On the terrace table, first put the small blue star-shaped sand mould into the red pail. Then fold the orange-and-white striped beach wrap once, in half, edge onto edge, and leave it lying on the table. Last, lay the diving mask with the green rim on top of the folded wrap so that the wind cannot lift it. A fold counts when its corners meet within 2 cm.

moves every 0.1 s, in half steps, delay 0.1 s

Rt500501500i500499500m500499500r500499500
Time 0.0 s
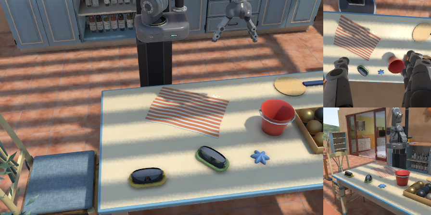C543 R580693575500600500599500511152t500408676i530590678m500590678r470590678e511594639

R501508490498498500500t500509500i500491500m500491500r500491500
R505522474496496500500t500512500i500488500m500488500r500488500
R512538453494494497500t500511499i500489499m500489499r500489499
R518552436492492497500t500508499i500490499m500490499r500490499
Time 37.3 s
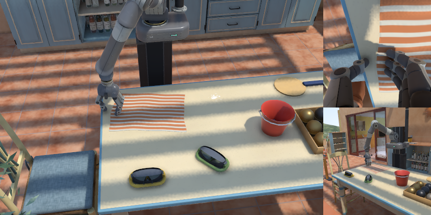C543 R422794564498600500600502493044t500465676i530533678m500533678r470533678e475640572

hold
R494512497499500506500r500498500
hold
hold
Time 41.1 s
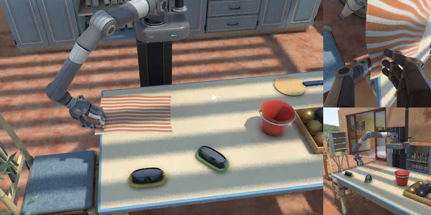C543 R410797538562579497579438498020t500479675i530526680m500522677r470526680e428676579

Rt500513497i500488498m500489497r500489498
Rm500489497r500492498
Rt500511496m500489497r500495499
Rt500514495
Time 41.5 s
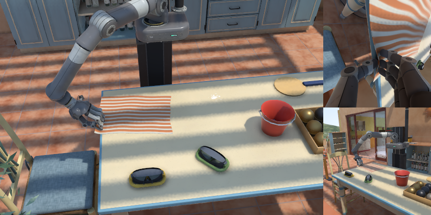C543 R409797538561579497579438498000t500491674i530514678m500514675r470515678e428676579

Rt500517493m500489496
Rt500519492
Rt500521490m500488496
Rt500522488
Rt500521486
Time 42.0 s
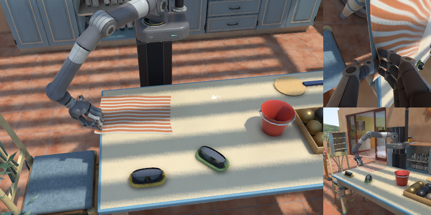C543 R409797538561579497579439498000t500493674i530513678m500515677r470513678e428676579

Rt500520486m500486495
Rt500517486
Rt500515487m500486495
Rt500514488
Rt500513490
Rt500511493
R506500501502500502500t500510496
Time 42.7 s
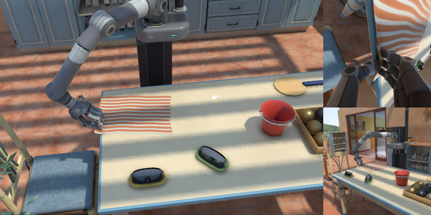C543 R409797538561579497579439498000t500496670i530513678m500517677r470513678e428676579

R516492500502500514500t500509499
R526482499503500529500t500508500
R536476500502500534500t500509500m500486494
R540474501502500536500t500511499
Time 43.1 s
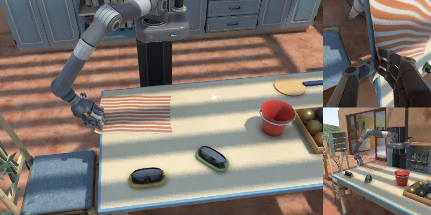C543 R411795538549587498587451497000t500491675i530513678m500513677r470513678e436667575

R542476501502500536500t500518494m500490496
R544476499504500535500t500526486e605436485
R542478499504500535500t500520488
R536482500502500534500t500510491
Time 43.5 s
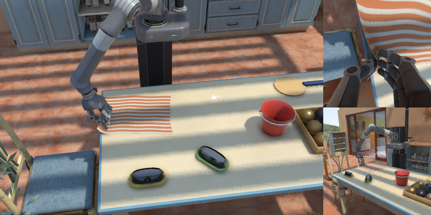C543 R419790537523597498597477496000t500492677i530512678m500512676r470513678e458651570

R544486501502500534500t500505494
R556488501504500537500t500504496
R561490499504500537500
R559490499502500536500
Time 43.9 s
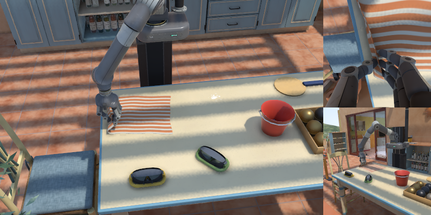C543 R429787538497600500600503496000t500489675i530512678m500511676r470513678e483644569

R556492501502500536500e637510517
R556494501502500536500e638524523
R559494499502500532500e640540529
R563496500501502526500e635548537
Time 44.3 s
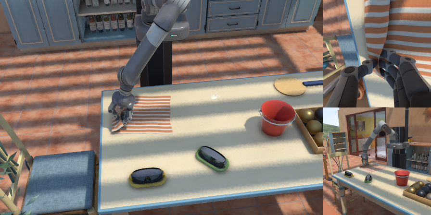C543 R440785538471596501596529496000t500489675i530512678m500511676r470513678e512645573

R568496500502502520500e616544540
R572496501502500514500e597536544
R575498499501500510500e585532547
R575500499501500508500e581532550
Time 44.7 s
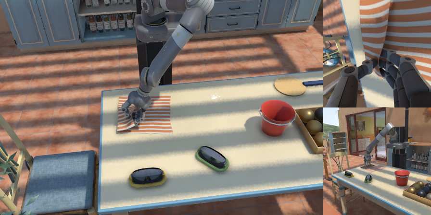C543 R455784538458591502591542495000t500489675i530512678m500511676r470513678e538653581

R575498499501500508500e572532551
R574498501501500508500e566530552
R572500501501500508500e556528549
R569502498501500506500e543522542
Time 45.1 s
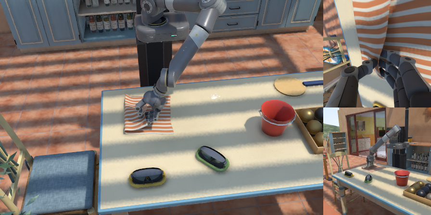C543 R472784538452588502588548496000t500489675i530512678m500511676r470513678e554660593

R561504499
R557504499
R556504501500500500500
R556504501
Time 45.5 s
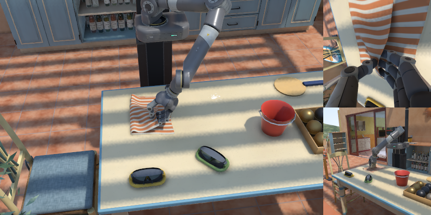C543 R485784537450587502587550496000t500489675i530512678m500511676r470513678e562664601

R552504500
R544504499
R526502499
hold
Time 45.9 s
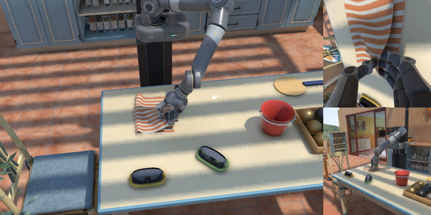C543 R496785537450587502586550496000t500489675i530512678m500511676r470513678e567666606

hold
hold
hold
hold
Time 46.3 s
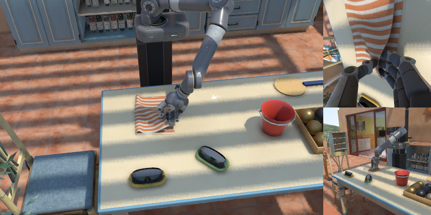C543 R497785537450587502587550496000t500489675i530512678m500511676r470513678e567666607

hold
R510502501
R522506501
R526506501
R524504501
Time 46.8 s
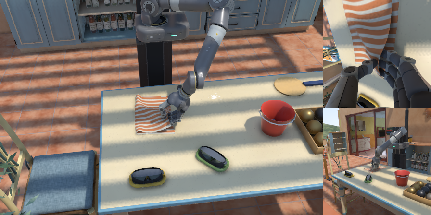C543 R499786538450587502587550496000t500489675i530512678m500511676r470513678e568667607

R514502500
hold
hold
hold
R500500500
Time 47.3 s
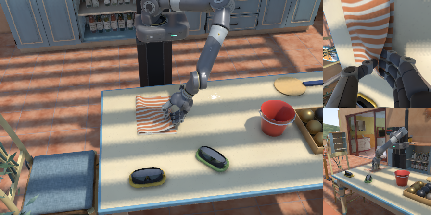C543 R502787537450587502587550496000t500489675i530512678m500511676r470513678e568668609

hold
R510502499
R524502499
R524510499
R514520498
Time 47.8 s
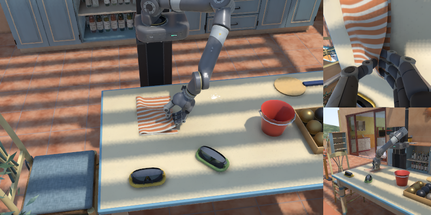C543 R505787537450587502587550496000t500489675i530512678m500511676r470513678e569668609

R504526497
R502526496
R502518496
hold
